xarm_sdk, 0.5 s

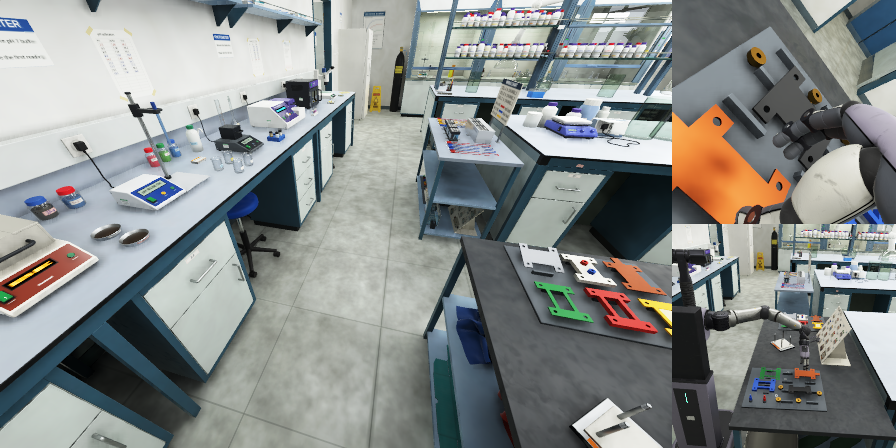R 0 -657 83, 0 0 -100, -100 -1 0, 51, tips 13 7 105, 20 72 105, 5 72 105, -8 34 56. Base. Head 15 37. Camera 134 18 620, 77 20 -60, 25 -97 0
arm.set_servo_cartesian([-0.3, -657.3, 83.1, -179.9, 0.1, -89.5])
arm.set_gripper_position(543)
arm.move_thumb(12.6, 7.5, 104.6)
arm.move_index(19.6, 71.5, 105.5)
arm.move_middle(5.1, 71.6, 105.3)
arm.move_ring(-8.4, 33.8, 55.9)
base.move(0.0, 0.0, 0.0)
head.move(14.7, 37.1)

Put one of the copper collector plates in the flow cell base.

arm.set_servo_cartesian([-0.5, -657.0, 83.4, -179.9, 0.1, -89.4])
arm.set_gripper_position(542)
arm.move_thumb(12.7, 7.4, 104.5)
arm.move_index(19.6, 72.1, 105.4)
arm.move_middle(5.2, 71.2, 105.3)
arm.move_ring(-7.6, 33.8, 55.5)
base.move(-3.5, -9.4, 1.6)
